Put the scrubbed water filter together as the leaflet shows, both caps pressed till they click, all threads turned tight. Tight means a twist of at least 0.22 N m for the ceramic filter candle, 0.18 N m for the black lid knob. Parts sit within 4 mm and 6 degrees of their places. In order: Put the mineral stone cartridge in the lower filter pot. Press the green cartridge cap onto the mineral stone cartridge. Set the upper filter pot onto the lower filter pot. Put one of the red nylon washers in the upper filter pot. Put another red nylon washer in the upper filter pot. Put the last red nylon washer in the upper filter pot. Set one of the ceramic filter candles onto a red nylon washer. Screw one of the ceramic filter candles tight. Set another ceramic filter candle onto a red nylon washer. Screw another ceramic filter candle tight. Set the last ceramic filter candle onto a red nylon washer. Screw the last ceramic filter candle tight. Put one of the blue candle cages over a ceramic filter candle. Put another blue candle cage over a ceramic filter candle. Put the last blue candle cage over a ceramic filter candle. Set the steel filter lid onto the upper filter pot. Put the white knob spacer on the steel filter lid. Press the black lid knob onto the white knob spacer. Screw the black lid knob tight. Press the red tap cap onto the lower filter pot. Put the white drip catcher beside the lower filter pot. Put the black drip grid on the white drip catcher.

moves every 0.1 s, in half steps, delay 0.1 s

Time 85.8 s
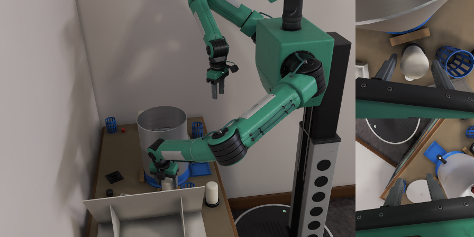C531 R534694621501600500441500419045e515589697 L471765559507598519594500465068e528670491

L501498502500500500460
L503498500500500500460
L503498500500500500490
L503498500500500500490
L503498500500500500490
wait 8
L503478497
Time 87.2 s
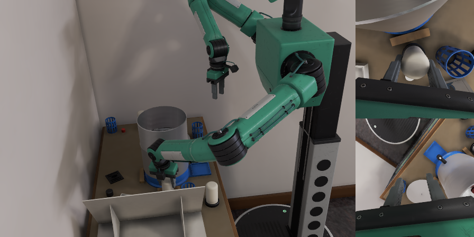C531 R534694621501600500441500419045e515589697 L471765559507598519594500465048e528670491

L503452495500498500500
L502416490
L506392485500496500500
L505376481500490500500e516434463
L506372479500486500500
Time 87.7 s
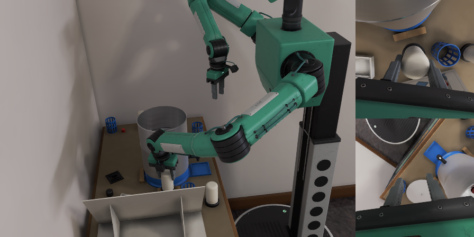C531 R534694621501600500441500419045e515589697 L471746556506598520595501468048e531659483

L509372482500486500500
L509370490500486500500
L512370498500484500500
L514370504499484498500
L516372516500484497500e508444494
